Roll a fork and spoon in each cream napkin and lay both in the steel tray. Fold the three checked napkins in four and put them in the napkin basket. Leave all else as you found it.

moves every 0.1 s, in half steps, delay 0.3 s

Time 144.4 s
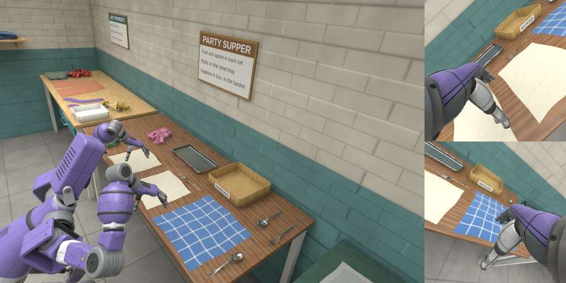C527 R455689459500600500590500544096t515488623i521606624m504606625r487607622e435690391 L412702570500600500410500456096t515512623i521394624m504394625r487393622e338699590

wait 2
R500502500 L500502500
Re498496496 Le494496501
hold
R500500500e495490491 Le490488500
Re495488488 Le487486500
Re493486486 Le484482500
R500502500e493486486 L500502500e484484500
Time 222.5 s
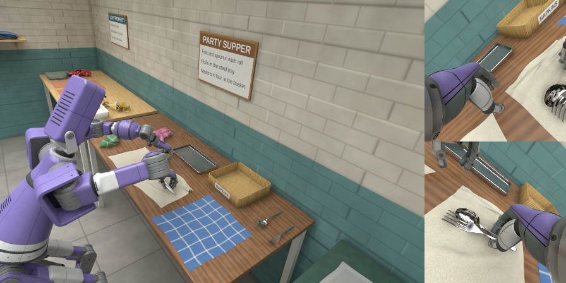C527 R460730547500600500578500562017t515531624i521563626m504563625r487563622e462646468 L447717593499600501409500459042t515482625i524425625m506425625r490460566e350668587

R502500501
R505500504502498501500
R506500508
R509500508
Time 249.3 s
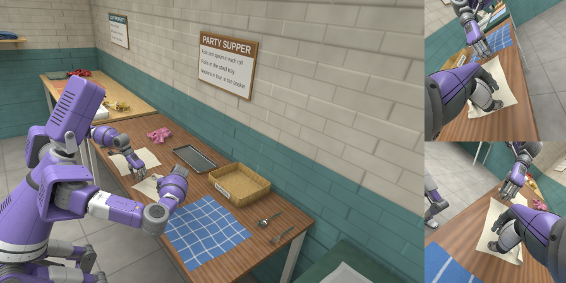C527 R459722514498600503429497570026t515526624i521567625m504567625r487568621e468677427 L416722547503600499412504548027t515474624i521433625m504432626r488433622e325674587

R497526497 L498526493
R500522500 L498522499
R500516500 L500516500
L502508501
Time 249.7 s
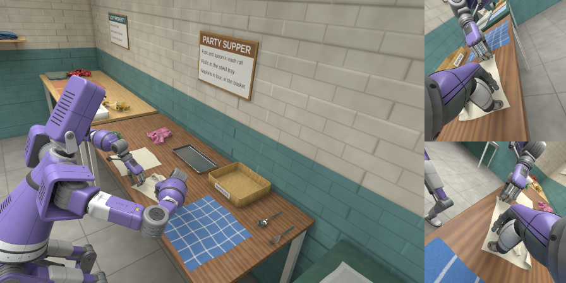C527 R458728513498600503425497567026t515526624i521567625m504567625r487568621e467680426 L416728543504600499411504546027t515474624i521433625m504432626r488433622e326677587

hold
hold
R500502500 Lt500499500
R500504500 L500502500
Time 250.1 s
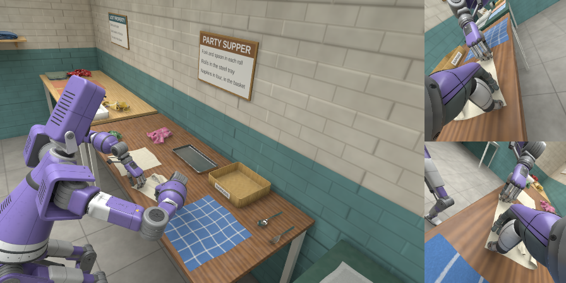C527 R458731513498600503425497567026t515526624i521567625m504567625r487568621e467681426 L416731543504600499411504546026t515474624i521433625m504432626r488433622e326678587

R500506500 L500504500t499499500
hold
hold
Rt500500501
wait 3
R499506502t500506500i500496500m500495500r500496500 Lt500495500i500505500m500506499r500505500
R497506503 L504504498
R496506505t500506499i500495500m500495500r500496500 L507504498t500495500i500505500m500506500r500505500
R495504503t500506499i500495500m500495500r500496500 L507504498t500495500i500505500m500505500r500505500
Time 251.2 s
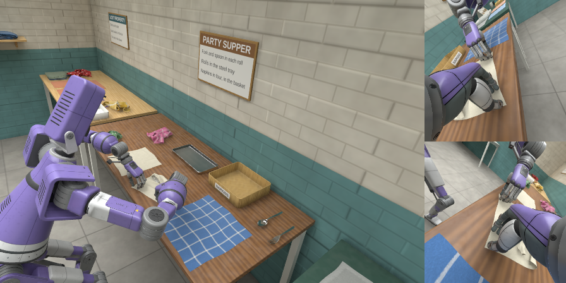C527 R458731513499600503426497567024t515527625i521566625m504566625r487567621e467681426 L416731543504600500411504546024t515473624i521434625m504434626r488434622e326678587

R493504505t500505500i500495500m500495500r500496500 L505504497t500495500i500505500m500505500r500505500
R493504505i500495500m500495500r500496500 L505504497t500495500i500505500m500505500r500506500
R495504503t500504500i500495500m500495500r500496500 L505504497t500495500i500506500m500505500r500506500
R495504503t500505500i500495500m500495500r500496500 L507504498t501495500i500506500m500505500r500506500
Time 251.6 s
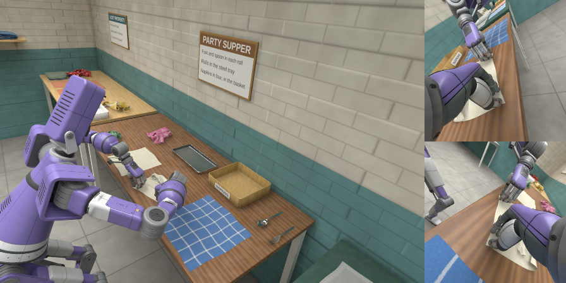C527 R457731514499600503425497567010t515534624i521560625m504559625r487561621e467681427 L417731543504600500411504546011t515467625i521441626m504442625r488441622e327679587

R496504505t500505500i500495500m500495500r500496500 L507504498t501494500i500506500m500505500r500506500
R496504505t501505500i500494500m500494500r500496500 L507504498t500494500i500506499m500505500r500506500
R497504503t501506500i500494500m500494500r500495500 Lt500494500i500506499m500505500
Rt500506500i500494499r500495500 L503504500t500493500m500504500r500503499
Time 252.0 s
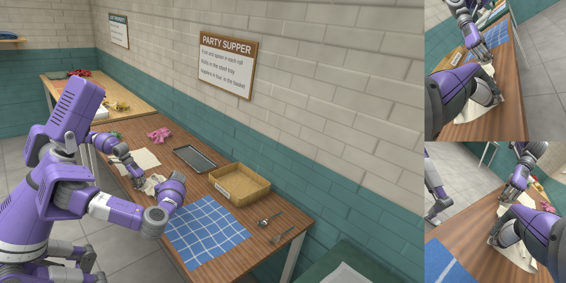C527 R456731515498600503425497567000t514539625i521554626m504553626r487556621e467681428 L418731542504600499411504546000t515462625i521447626m504448625r488448622e328679587

R499506502t500507499r500495500 Li500502499m500501499
Rt501508497i499495498m500497498r500495500 Lt501488496i499506498m500503498
Rt502518494i498489496m501494497 Lt502478492i499512495m501506497
Rt503525490i497485494m501492496 Lt503472489i498515494m501508497
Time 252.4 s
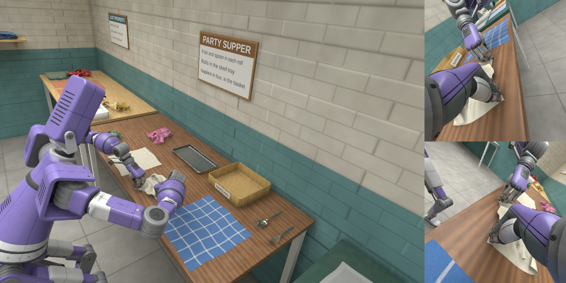C527 R455731516498600503425497567000t514541626i522550626m504548626r487550621e467681428 L418731541504600499411504546000t514460626i521451625m504452626r488453621e329679587

Rt503525490i498484493 Lm501508496
Ri496486494
R501500498 L500500503
R504494501 L501494506
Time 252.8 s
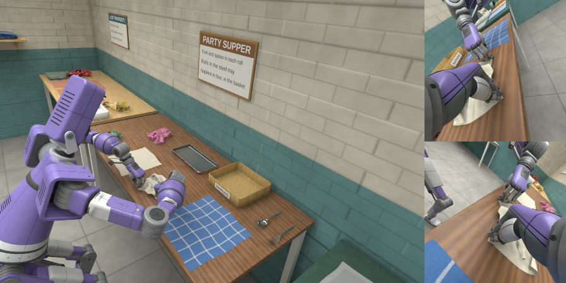C527 R455731516498600503425497567000t514546624i524547625m503547625r487547621e467681428 L419731541504600499411504546000t514456625i523452625m504452626r488453621e329679587

R506488502 L504484508
R509482502501502498500 L504476511500502500500
R510476503 L504472511
R510476503503502500500 L502474510500502500500
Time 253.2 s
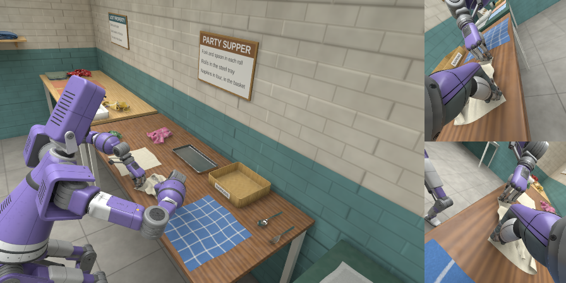C527 R456730516498600503425497567000t510547623i517547624m502549627r487547621e467681428 L419730542504600499411504546000t514456625i523452625m504453626r488453621e329679587

R510476503t505497501i503501500m502499498r500502500 L502474510500502500500t501501500i498498501m500497500r500496500
R509480502500502500500t505496501i504503502m502501499r500504500 L502478510
R509484502t504496500m501502499 L502482507500502500500t501500499
R506490502501502498500t502496500i502503501 L501488506
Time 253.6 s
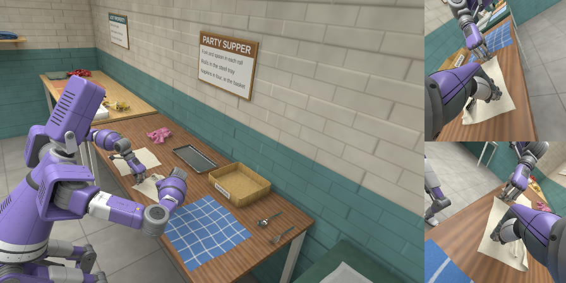C527 R458725516499600505426496568000t510547624i519548625m502550627r487547621e468679428 L419724545504600499412504548000t514457625i522451625m504452626r488452621e329676587

Rt501498500i501501501 L502494504t501497499
R500498500t501500499i500499500m499500500 Lt501497499
Ri500498499 L500500500
Rt500499500i500499500
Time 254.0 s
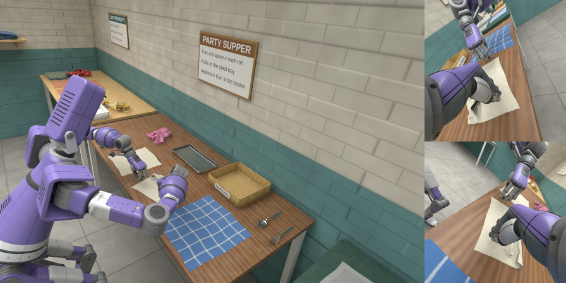C527 R459723517500600505427496568000t514545623i523552626m503551626r487551621e468678428 L420721546504600499413504548000t514459625i521450626m504450626r488449621e329675588

Rt500501500
Rm501500500
hold
Rt501499500i500502501m500501500r500502500 Lt501498499i501498500m500499500r500498501
R497502497t500489501i500511502m499510501r500510501 L498504496500500503500t501508500i501489502m500492500r499490501
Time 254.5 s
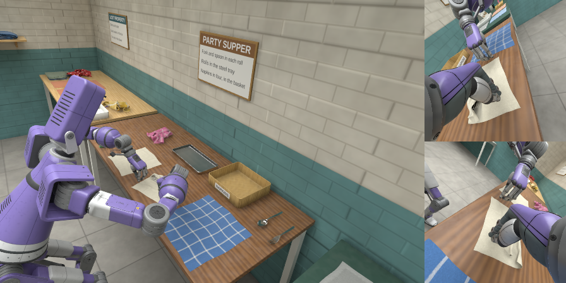C527 R459722517500600505427496568000t513544623i523550626m503551626r487551621e468678428 L420721546504600499413504549000t514459625i521450626m504450626r488449621e329675588

R495506496497498500500t500477501i501519502m499515500r500517501 L498508493t501519500i501479501m500481501r500483501
R494508495t500475501i500523500m500522501r500520500 L496510492502500501500t501522499i500476500m500477500r500479500
R491510495498498499500t501483500i499516499m501516500r501513499 L495514491502498501500i499483498m500485499r500487499
R491512495497498497500t501493500i498508498m501509499r501508499 L495514491503498503500t500507499i499492498m500493499r500492499
R493514496496498499500m501502499r500504500 L495516491503498503500t500502500
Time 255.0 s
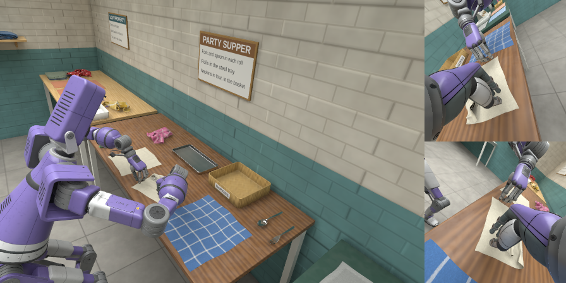C527 R458723516500600504427497568028t513525624i523568628m502567626r487568622e468678428 L419723545503600500413503549027t515475625i522433627m504432626r487432622e330676587

R494514498496498499500 L496518492500498503500m500499500
R495516496t501501501i499499500 L497518495500498503500
R497516497498498499500 L498518496
R498516499t501501500 L497518497
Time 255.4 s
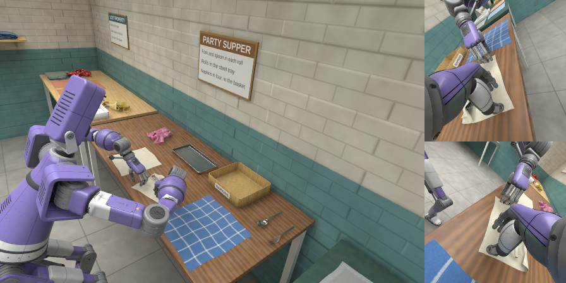C527 R457726515501600502426499567044t514518624i522576626m503576626r487576622e468679428 L418726543501600501412500547042t515482624i521425625m504425625r487425621e330677587

R497516500 L498516499
R498514499 L500514500
R500512500 L500510500
L498506499
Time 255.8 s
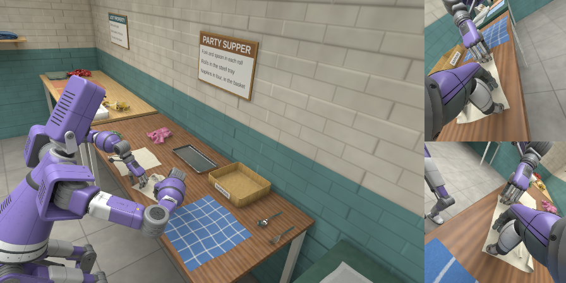C527 R456729515501600501425500566042t515519625i521575626m504576626r487576622e467680428 L418729542500600501412500547042t515482624i521425625m504425625r487424621e330679587

hold
R500500500 L500502500
hold
hold
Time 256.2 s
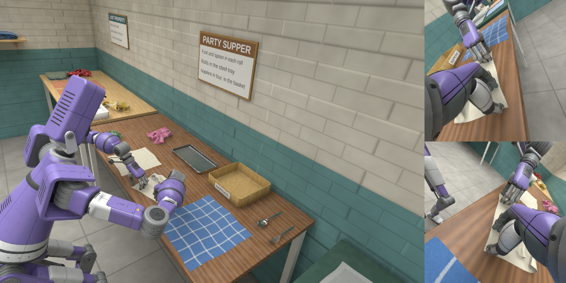C527 R456731515501600501425500566042t515519624i521575626m504576626r487576622e467681428 L417731542500600502412500547042t515482624i521425625m504425625r487424621e330679587

R500502500
R500504500 L500502500
R500506500 L500504500
R500508500 L500506500
Ri501501499 L500508500
Rm501500499
Li500499501
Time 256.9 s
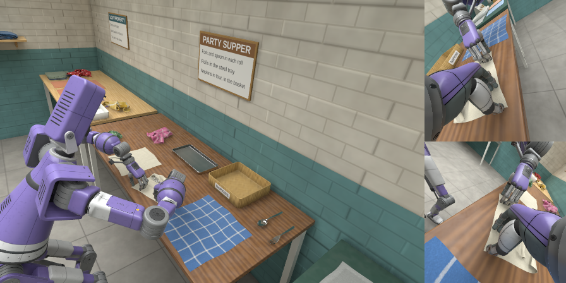C527 R456731515501600501425500566042t515518624i521575625m504575626r487576622e467681428 L418731542501600501412500547042t515482624i521425625m504425625r487424621e330679587

Lm500499501
Lt501499501
Rt500499500i499500501m500500501
Rt500504500i499497501m500497501r500495500 Lt500496500i500504500m500504500r500504500
R499506502i500496500m500496500 L503508500t500494500i500505500m500505500r500505500
R497508503t500505500i500495500m500495500r500495500 L504508498i500505500m500506500r500505500
R496508505t500504500i500495500m500495500r500495500 L504506498t500494500i500506500m500505500r500505500
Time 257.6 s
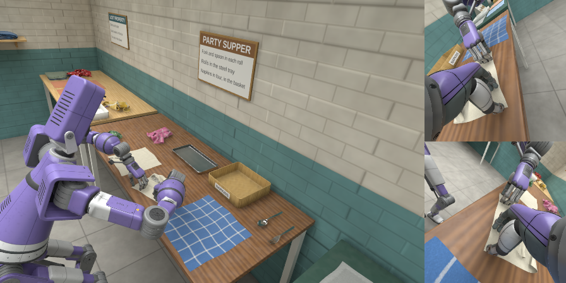C527 R456731515501600501425500566042t515518624i521575625m504575625r487576622e467681428 L418731542501600501412500547041t515481625i521426625m504425626r487425621e330680587

R496508505t500504500m500495500r500495500 L504506498t501494500i500506500m500506500r500505500
R496508505t500504500i500495500m499495500r500495500 L506508499t501494500i500506500m500506500r500505500
R495508503t500505500i500495500m499495500r500495500 L506508499t500493500i500507500m500506500r500505500
R495506503i500495500m500495500r500495500 L504506498t500493500i500507500m500506500r500505500
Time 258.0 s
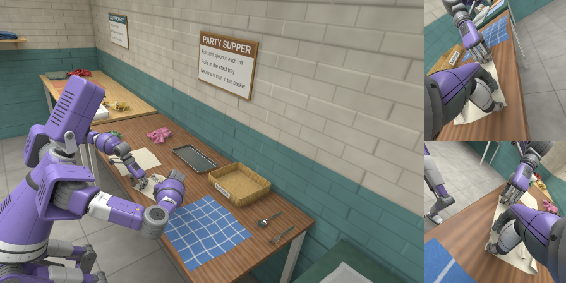C527 R455731516501600501425500566032t515522624i521570625m505569625r487568622e467682429 L419731542501600501412500547030t514477625i521430626m504432626r487431621e331680586

R496506505t500505500i500495500m500495500r500495500 L504508498t500493499i500507499m500506499r500505500
R496508505t501505500i500495500m500495500r500495500 L506508499t500493499i500508499m500506499r500505500
R495508503t500505500i500495500m500495500r500495500 L504506498t500494499i500508499m500505500r500505500
R495508503t500506500i500495500m500495500r500495500 L504506498m500504501r500505500
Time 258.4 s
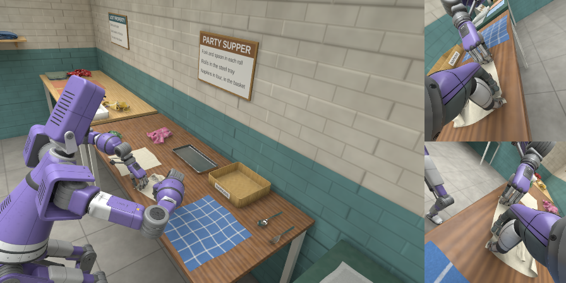C527 R454731517501600501425500566023t515526625i521565625m504563625r487562622e467682430 L420731541501600501412500547016t515470625i521436626m504440626r487438621e333680586

R495508503t500506500i500494500m500495500r500495500 L503508500t500496500i500506499m500504500r500505500
R495508503t501506500i500494500m500494500r500494500 L504508501i500506500m500505500r500505500
R495508503t501506500i500494500m500494500r500494500 L504508501t500496500m500505500r500505500
R495508503t500506500i500493500m500494500r500494500 L504508498t500495500i500499500m500505500r500505500
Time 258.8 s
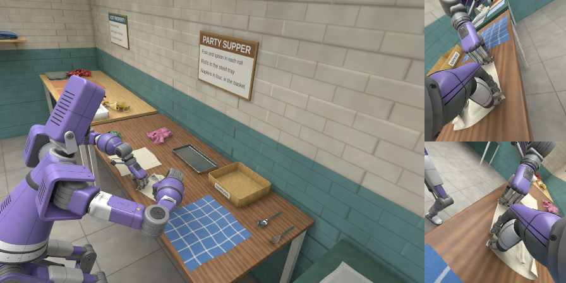C527 R453731518501600501425500566012t514532625i521559626m504556626r487556622e467682431 L421731540501600501412500547003t515463624i521443626m504446626r487444622e334681586

Rt500506499i500493499m500495499 L503508500r500505500
R499508502t500507499i500493498 Lt500492499
Rt501506499i499496499 L502508501t500491499
Rt501514495i499492497m501495498 Lt500491499
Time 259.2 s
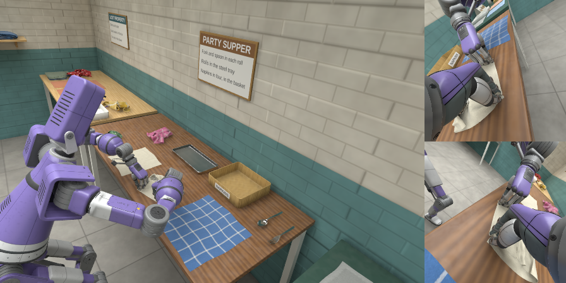C527 R452731518501600501425500566000t515537625i521552626m504549626r487548622e467682431 L422731540501600501412500547000t515463625i521446626m504451626r487451622e335681586

Rt502522491i498488495m501493496 Lt501489496i500506498m500504498
Rt503525490i498486494m501492496 Lt501480493i499513497m501507497
Lt502472488i499516494m501509495
Lt502472489
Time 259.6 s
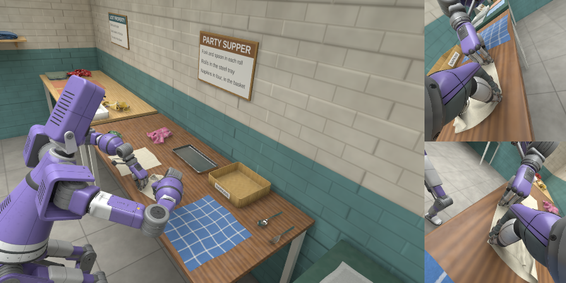C527 R452731518502600501425500566000t515538625i521551626m504548626r487547622e467682432 L422731540501600502412500547000t515461626i521444626m504451627r487453622e336681586

Li499514494
Ri501486494
hold
R500504500 L499506502
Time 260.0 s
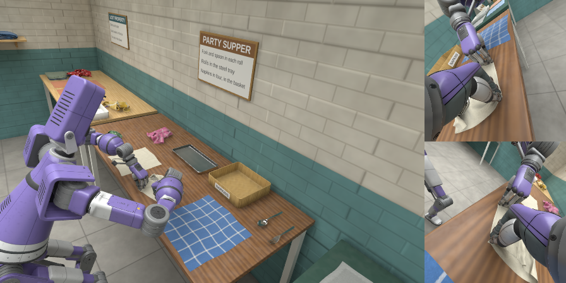C527 R452731519501600501425500566000t514539625i519551626m504548626r487547622e467682432 L422731540501600502412500547000t516459626i521446626m504452626r487453622e336681586

R501500498 L500500503
R503492500 L500494503
R504482501502502501500 L502484504
R506476502 L502476507500502500500
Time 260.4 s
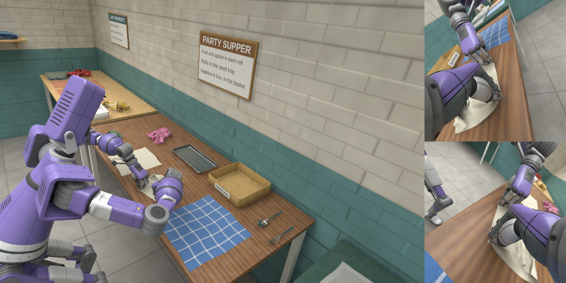C527 R452731519501600501425500566000t515540625i523549625m504548626r487547622e467682432 L422731540501600502412500547000t515459626i521446626m504452626r487453622e336681586

R507476504500504500500 L504474508
R509476505 L507474511500502500500
R509476505501502498500 L508474512500502500500
R512478507503502497500 L508474512500504500500
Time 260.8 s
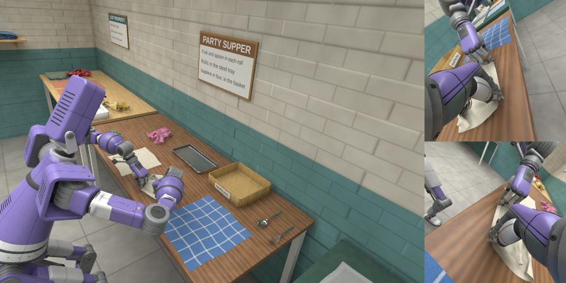C527 R453727519501600502426500567000t515540625i523549625m504549626r487547622e467680431 L423728541500600501412500547000t515459626i521446626m504452626r487453622e336679587

R514478509 L509474515
R514480509501502498500 L510478516500502500500
R514484509501504498500 L510482516
R514488509 L508484512500502500500
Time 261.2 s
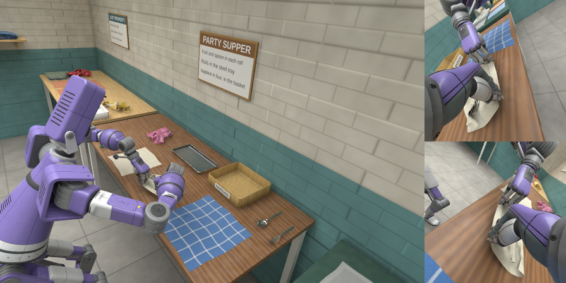C527 R456723520502600502427500569000t515540625i523550625m504549626r487547622e468679432 L424722543501600501413500549000t515459626i521446626m504452626r487453622e337677587

R512492507501502498500 L505488509
R509496505 L504492508
hold
hold
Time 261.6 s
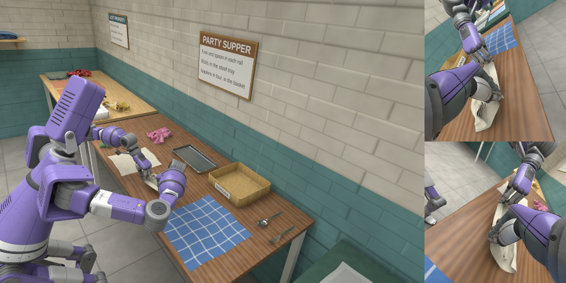C527 R458719522503600503428500570000t515541625i524550625m504549626r487547622e468677434 L426718546501600501414500550000t516459626i521445626m503451626r487453622e338675587

R501500498 L499502502
hold
hold
hold
hold
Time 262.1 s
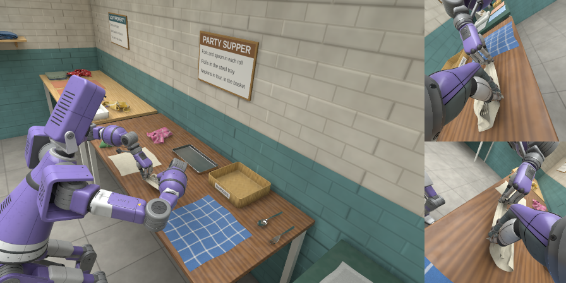C527 R459719523503600504429500570000t515541625i524550626m504549626r487547622e468677434 L427717547501600501414500551000t516459626i521445626m503451626r487453622e338675587

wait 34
R505498504 L503496505
R508494509501500498500 L508492512502502501500
R512490517503502497500 L513486519
R517488524 L518484522503502500500
R520486526503502497500 L523484526
R520488529503502497500 L524486530501502498500
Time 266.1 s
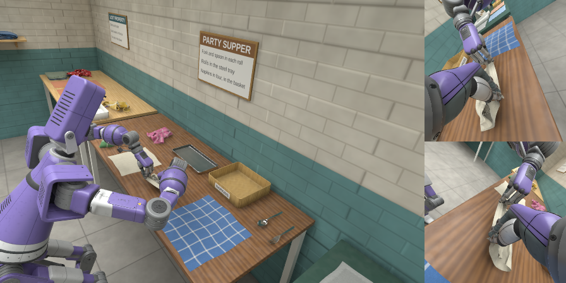C527 R460717525504600505429500570000t515541625i524550626m504549626r487547622e468677436 L429716549501600502414500551000t516459626i521445626m503451626r487453622e340674587

R520492529504504495500e501490524 L524488530501504498500
R520496529e501488524 L526492529
R523498529504504495500 L526498529503504500500e520494498
R522502531504504495500 L527502530e520494498
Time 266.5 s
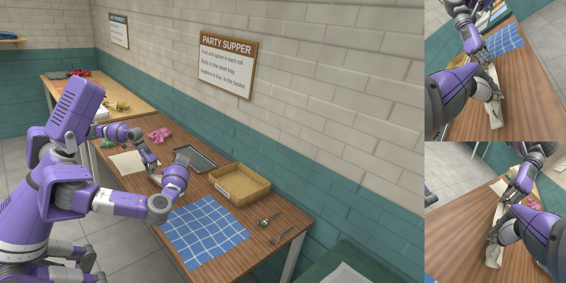C527 R464715531506600506430500572000t515541625i524550625m504549626r487547622e469675441 L434712555501600503415500553000t516459626i521445626m503451626r487453622e343673587

R523504532504504495500 L526506532504502498500
R525510533504504495500 L526510532503502497500
R526510532505504494500 L526512532503502497500
R523512529504504495500 L524514530503502497500
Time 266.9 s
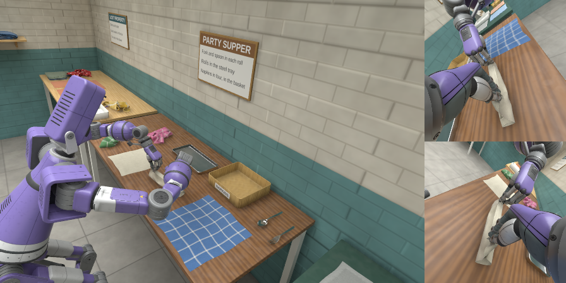C527 R469715537509599508432500573000t515541625i524550625m504549626r487547622e468675447 L439713561502600504416499555000t516459626i521445626m503451626r487453622e348673587

R523514526504504495500 L524514527504504498500
R521516525505506494500 L523518526504504498500
R518520522505504494500 L521524525504504498500
R518522522505504494500 L519528524504504498500
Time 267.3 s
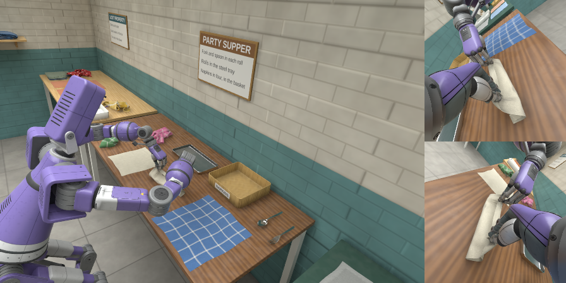C527 R474718544513599511434500576000t515541625i524550625m504549626r487547622e467676452 L445715568504600506417500556000t516459626i521445626m503451626r487453622e352674585

R516526521505504494500 L519530521503504497500
R515526520505504494500 L518530520503504497500
R511526514504504495500 L515530517
R510524513 L511528514
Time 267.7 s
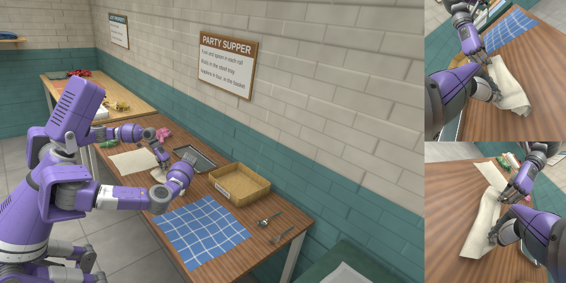C527 R478722549517598514437500578000t515541625i524550625m504549626r487547622e466678456 L449721573505600508419499559000t516459626i521445626m503451626r487453622e355677584

R506520508503502497500 L507522511500502500500
R506514505 L505516507
R502506501
R502502501 L502502501
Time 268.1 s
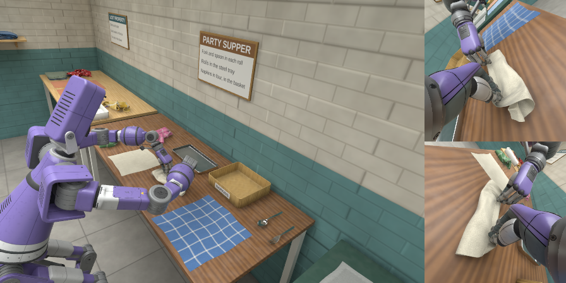C527 R481727551520597515438500579000t515541625i524550625m504549626r487547622e464680458 L451727576506599509420500560000t516459626i521445626m503451626r487453622e358679582

hold
R500500500
hold
hold
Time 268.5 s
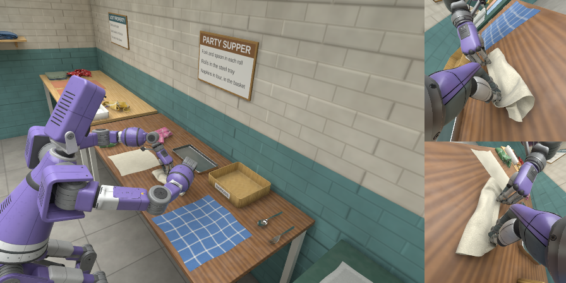C527 R481728552521597516439500579000t515541625i524550625m504549626r487547622e464680458 L452728576506599509421500561000t516459626i521445626m503451626r487453622e359680582

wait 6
R501500498t502520491i496489495m501493496r500501500 L499500502t502476490i499514494m501507496r500499500
R504500495t501507496i497499499m500503499r500508501 L497500503t501490495i500504497m500497498r499492501
R505500494t500489500i500514501m500517500r499519501 L496500505t500510499i501486501m500484500r499481501
R507502495t500480501i500519500m500521500r500521501 L495502506t500520499i501482500m501479499r500481500
R505502497t500479501i499518500m501515500r501513499 L495502506t499523500i500484499m501483500
R504502495t500489500i499511499m500509499r501508499 L496500505t499513500i500493499m500490500r501491499
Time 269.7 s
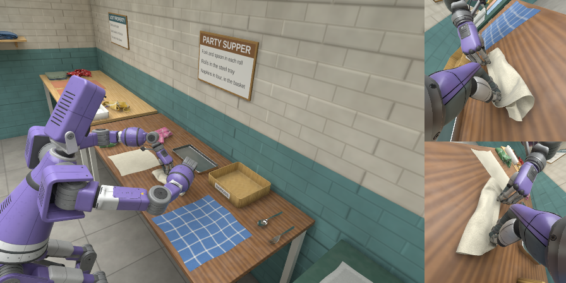C527 R481728551521597516439500579000t514541623i521553626m504552626r487552622e464680457 L452728577506599509421500561000t516458625i521444626m503449625r487448622e358680582

R505500494500502500500r500505499 L496500505m500496500
R505500494i500501500 L496500505r500496500
R504500495 L496500505i500501500e497492503
R504502495 L496500505
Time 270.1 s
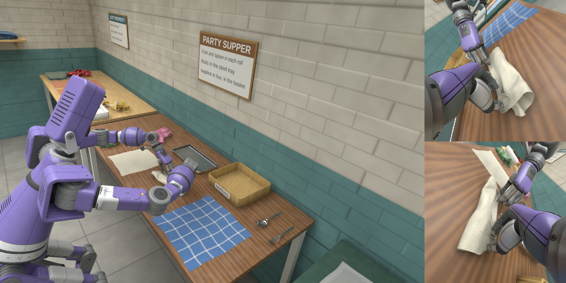C527 R482728550521597516439500579035t515521624i521572625m504571625r488571622e465681457 L451728578506599509421500561036t515479624i521427625m504428625r487430622e358680582

R504502495 L498500506t500499500
R505502497 L496502505
hold
hold
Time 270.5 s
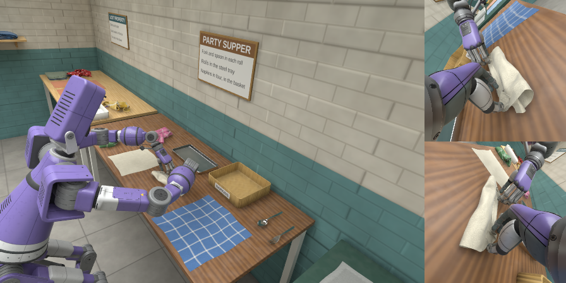C527 R483728549521597516439500579036t515521624i521572626m504572625r487573622e465681456 L450728579506599509420500561037t515479624i521428626m504428625r487427622e357679583

hold
R501486498499502502500 L500486503500498500500
R504470498497506503500 L501472506498494499500
R507458498496510507500 L499460507497490500500
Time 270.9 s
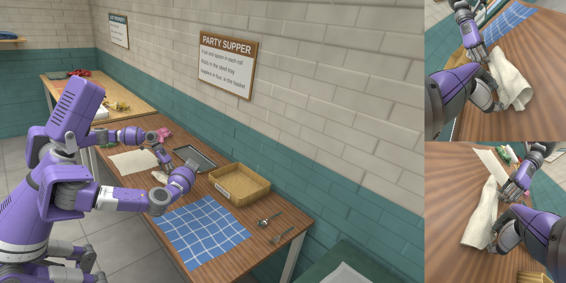C527 R484728549521597516439500579036t515521624i521572626m504572625r487573622e465681456 L449728579506599509420500561036t515478624i521428626m504428625r487427622e357679583

R510458498495514509500e506472502 L498460509496486502500
R509468495496522507500e508476491 L495468509496478502500
R509476492499530507500e509484479 L492476509497470500500
R506482489499534507500 L492482509497466500500
